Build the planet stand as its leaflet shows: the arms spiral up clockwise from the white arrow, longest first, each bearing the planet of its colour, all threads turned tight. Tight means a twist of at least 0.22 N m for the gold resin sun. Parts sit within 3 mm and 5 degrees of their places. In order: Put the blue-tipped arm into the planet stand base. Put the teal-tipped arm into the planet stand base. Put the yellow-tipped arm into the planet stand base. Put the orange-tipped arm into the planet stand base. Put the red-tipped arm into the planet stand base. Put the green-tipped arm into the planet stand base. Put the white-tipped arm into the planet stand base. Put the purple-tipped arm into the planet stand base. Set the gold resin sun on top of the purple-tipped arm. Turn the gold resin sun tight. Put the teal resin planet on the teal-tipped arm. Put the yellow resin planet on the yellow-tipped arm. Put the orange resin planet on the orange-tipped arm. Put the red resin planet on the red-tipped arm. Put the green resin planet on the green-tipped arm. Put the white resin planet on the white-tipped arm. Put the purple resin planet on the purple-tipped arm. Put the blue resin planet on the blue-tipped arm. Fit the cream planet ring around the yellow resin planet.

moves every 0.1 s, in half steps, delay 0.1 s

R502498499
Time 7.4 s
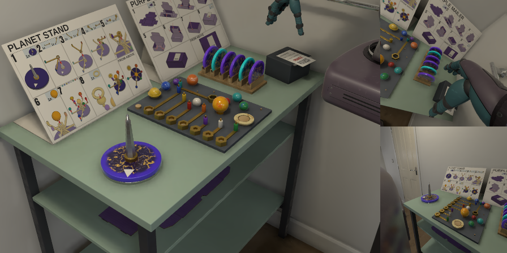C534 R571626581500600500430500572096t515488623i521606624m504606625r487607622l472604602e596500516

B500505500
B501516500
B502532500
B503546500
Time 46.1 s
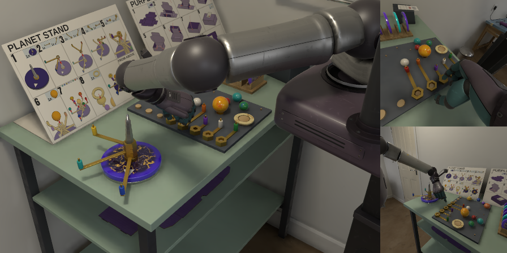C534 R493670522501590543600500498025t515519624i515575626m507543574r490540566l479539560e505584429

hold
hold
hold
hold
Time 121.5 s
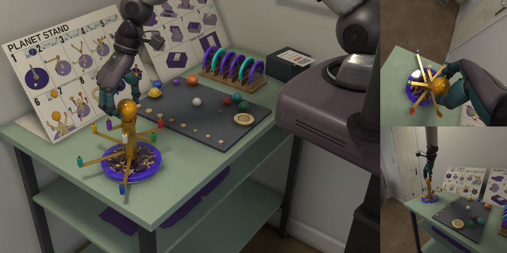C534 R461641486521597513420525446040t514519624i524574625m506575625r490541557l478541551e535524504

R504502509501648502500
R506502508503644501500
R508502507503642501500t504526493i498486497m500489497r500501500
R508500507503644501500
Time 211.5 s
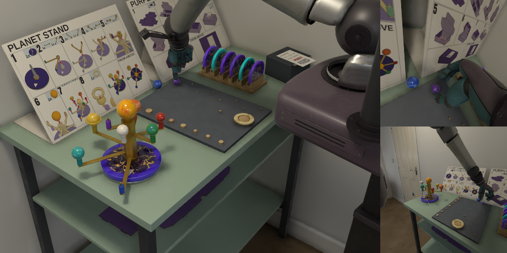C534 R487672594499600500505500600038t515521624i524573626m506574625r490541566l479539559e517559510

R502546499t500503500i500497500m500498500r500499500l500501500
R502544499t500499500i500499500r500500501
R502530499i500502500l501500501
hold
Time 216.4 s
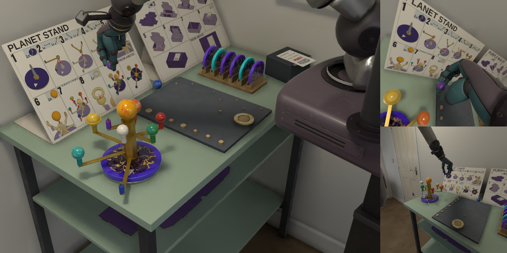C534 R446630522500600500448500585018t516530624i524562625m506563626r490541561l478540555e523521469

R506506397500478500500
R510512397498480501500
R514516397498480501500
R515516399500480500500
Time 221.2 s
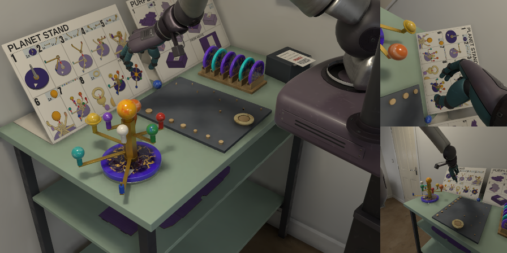C534 R465642545485589543402491484042t515518625i524575626m506575625r490540566l479539559e513534471

R545614638526444516500e487664660
R545614638525444519500
R544608632522446518500
R541600620520450519500
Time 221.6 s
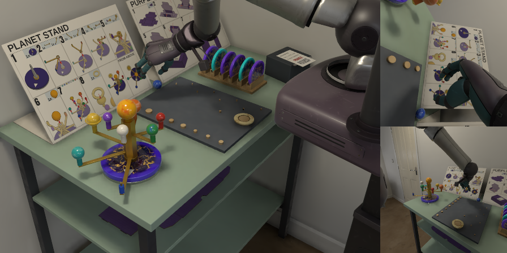C534 R470660567464580548412489453042t515518625i524575626m506575625r490540566l479539559e509559495

R535584599517458516500
R528566575511468514500
R518540547507480510500
R511520523504490505500
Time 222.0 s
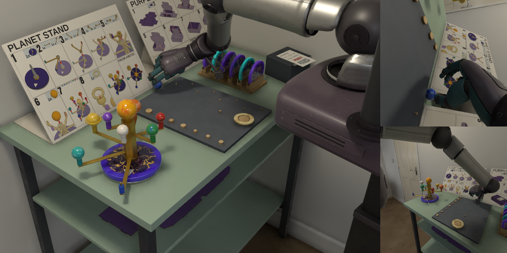C534 R475674585446571545428488432042t515518625i524575626m506575625r490540566l479539559e518581516

hold
hold
hold
hold
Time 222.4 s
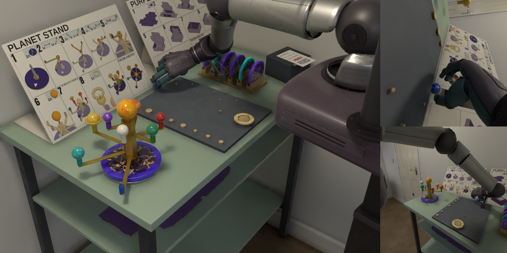C534 R476677588443570543431488429042t515518625i524575626m506575625r490540566l479539559e522585520

R491508509
R481520516
R476528519
R477528518
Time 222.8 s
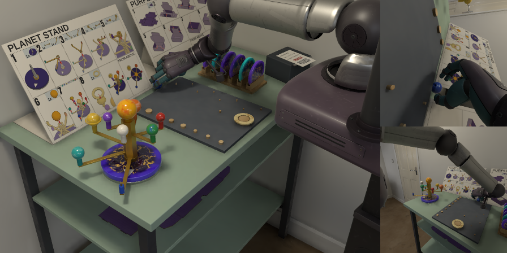C534 R474679589443570543431488429042t515518625i524575626m506575625r490540566l479539559e522587521

R486518511
hold
hold
R500500500
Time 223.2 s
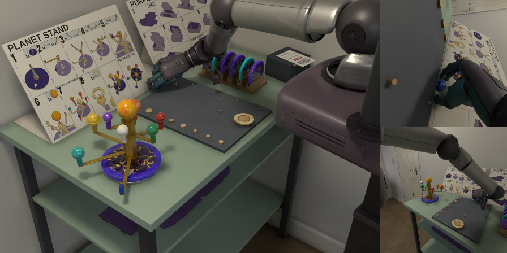C534 R472682591443570543431488429042t515518625i524575626m506575625r490540566l479539559e525592522

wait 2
Rt499501500
Rt500508500i500494500m500493500
Rt500512500m500488500
Ri500493500
Rt500505500i500493500
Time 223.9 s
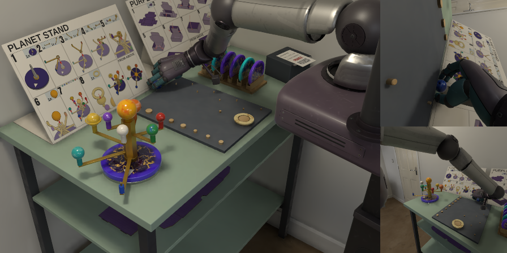C534 R472682591443570544431488429031t515524625i524571626m506570626r490540566l479539559e525592522

Rt500502499i500497499m500499499
Ri499499499r500500499l500500499
Rr500501498l500500498
R502496499
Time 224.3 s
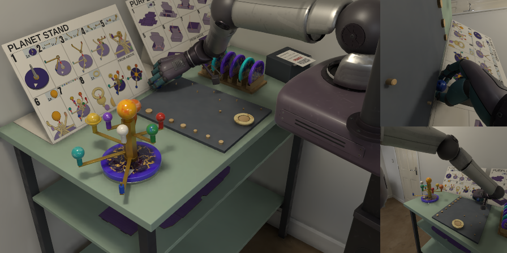C534 R472682591443570543431488429026t515526625i524567625m506566625r490540565l479539559e525592523

R503490496i500499500r500500498
R505484496
R507476492
R514468482502506499500
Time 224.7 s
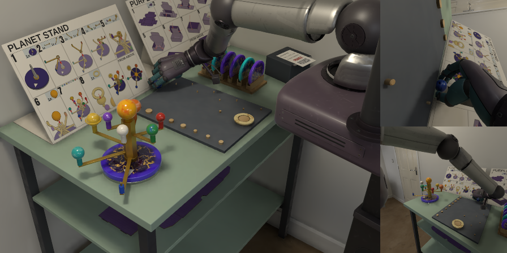C534 R472681591443570543431488429026t515526624i524568626m506566625r490540563l479539557e524591522

R523460469504516500500
R535462449508528498500
R543468432511538499500e441414424
R551480422513544496500e439426412
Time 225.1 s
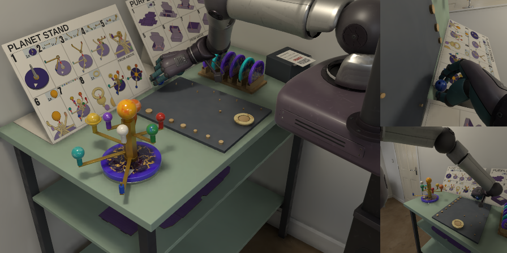C534 R475676588446569549426489433026t515526624i524568626m506566625r491540563l479539557e519583518

R553490416513546496500
R555502420513546494500
R552510424511544495500
R547516433511538495500
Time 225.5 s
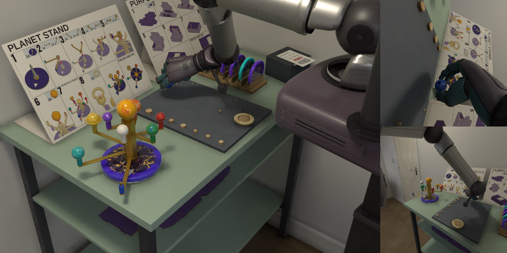C534 R483673576461565565412494453026t515526624i524568626m506567625r491540563l479539557e511571504

R543516441509534496500
R535514454507526496500
R527512465505522497500
R518514478
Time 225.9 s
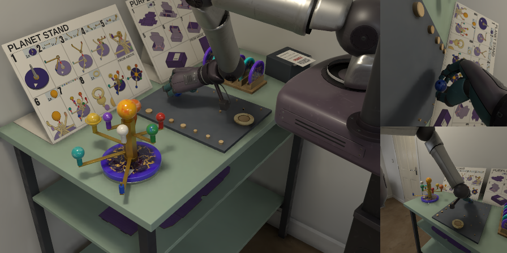C534 R490676567476563574404498470026t515526624i524568626m506567625r491540563l479539557e506569495

R510518488
R505520496
R504518498
hold
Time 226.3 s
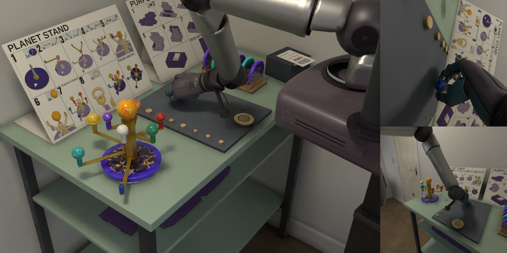C534 R492679564481562576403500476026t515526624i524568626m506567625r491540563l479539557e505570492

hold
hold
Rl500501499
Rt500501500i500499500m500499500
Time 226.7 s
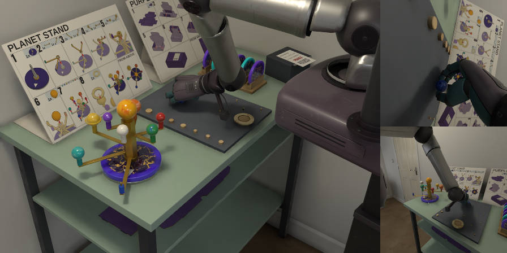C534 R492680564481562576403499476026t515526624i524568626m506567625r491540563l479539557e505571493

R502498499t500499500i500501500m500501500l500500501
Rt500497500i500503500m500503500l500499501
R502496499t500496500i500505500m500505500
R504486489t500493500i500508500m500508500r500500501
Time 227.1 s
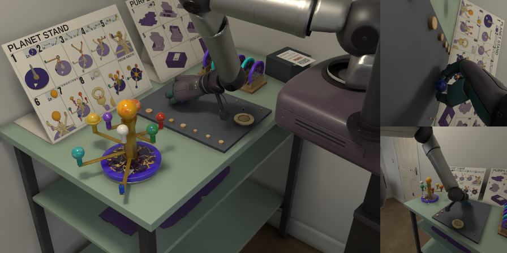C534 R492680564481562576403500476029t514524624i524569625m506568625r491540563l478539558e505571493

R507476479m500506500r500500502l500500501
R512466465t501496500i500503500
R514466460r500500502l501500502
R509472469i500499500
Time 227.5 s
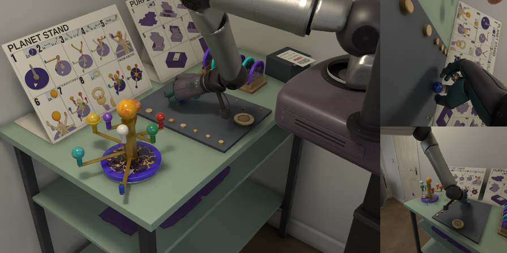C534 R493676560481562576403500476042t515518624i524576626m506575625r491540565l478539559e505569491

R506484481
hold
hold
hold
R503492501492500497500
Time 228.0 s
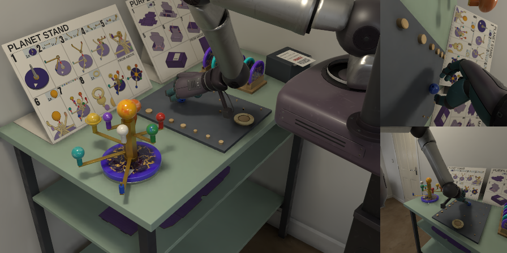C534 R494674557481562576403500476042t515518624i524575626m506575625r491540566l479539560e505565488

R502486504482500495500
R499478512464498491500
R496474520447498488500
R494474529432498484500e558418574
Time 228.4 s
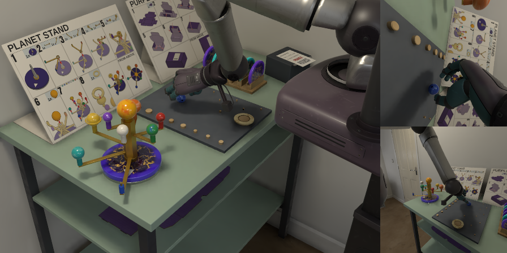C534 R493672557482571569403500475042t515518624i524575626m506575625r491540566l479539560e506561490

R495476536424498481500e565434584
R496480538421498479500e562462586
R497484539420498477500e551496582
R499488538420498477500e539534579
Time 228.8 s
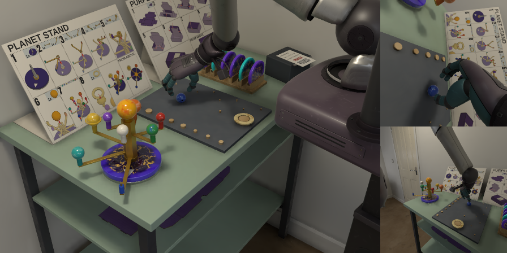C534 R491670561489593535403498474042t515518624i524575626m506575625r491540566l479539560e515550502

R500496538419498475500
R500500536419498475500
R499504534419498475500
R500510531424498477500
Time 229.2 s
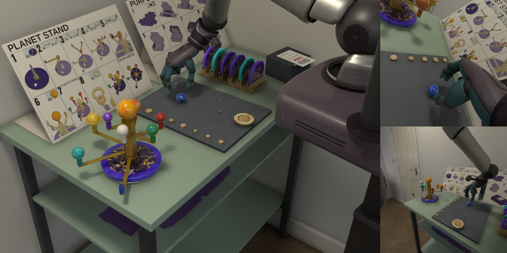C534 R491670566501600492404499473042t515518624i524575626m506575625r491540566l479539560e521557515

R499514530432500480500
R499518525445500482500
R498516519455500486500
R500510509471500492500
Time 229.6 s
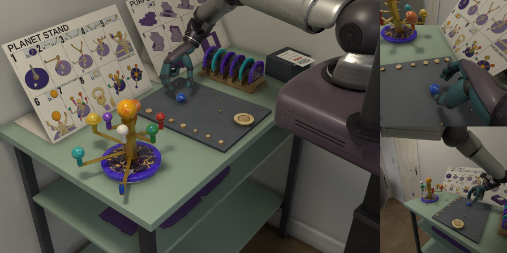C534 R490672569512590457404500473042t515518624i524575626m506575625r491540566l479539560e530579528

hold
hold
R499498498
hold
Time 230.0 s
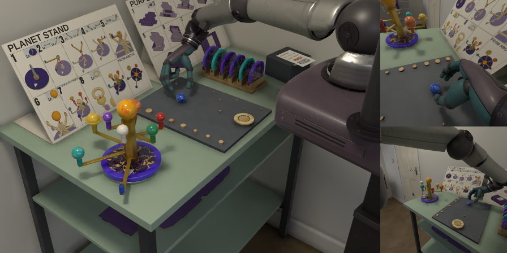C534 R491673570515585449404500473042t515518624i524575626m506575625r491540566l479539560e537592533

hold
hold
R504514489
R506528481
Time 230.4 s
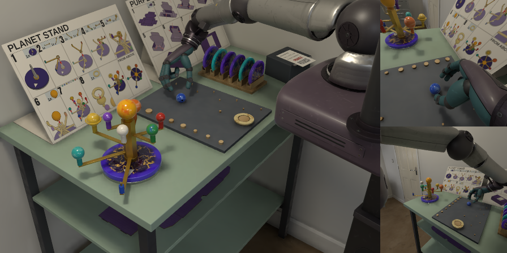C534 R490673570514585449404500473042t515518624i524575626m506575625r491540566l479539560e538592533

R508538476
R508536476
R506524481
R505512488
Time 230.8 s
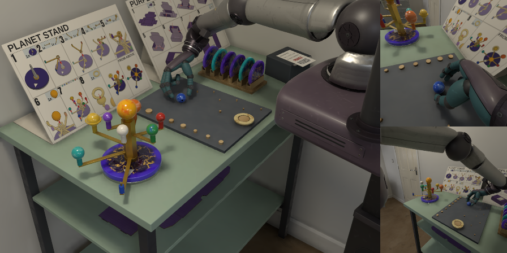C534 R491678567514585449404500473042t515518624i524575626m506575625r491540566l479539560e536593532

hold
hold
hold
Rt500506500i500494500m500494500
Rt500502500i500499500m500499500
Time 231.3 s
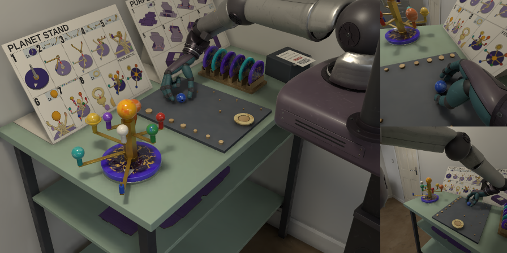C534 R491679566514585449404500473042t515518624i524575626m506575625r491540566l479539560e535593531

Rt500503500i500498500m500499500r499500499l500500499
Rt500504500i500494500m500495500r499500500l499500500
Ri500494500m500495500l499500500
Rt500504500i500494500m500495500r500500501l500500501
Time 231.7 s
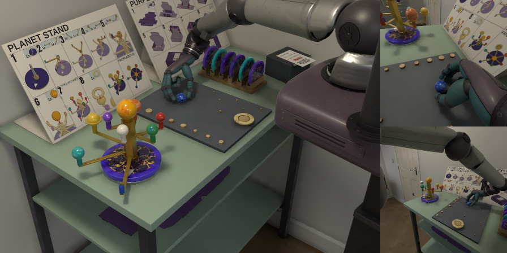C534 R491679566514585449404500473032t515523624i524569626m506570625r490540565l478539559e535593531

Rt500504500i500496500m500495500l501500500
Rt500501500i500498500m500499500
Rt500502499i500498499r500500499l501500498
R502496499r500500498
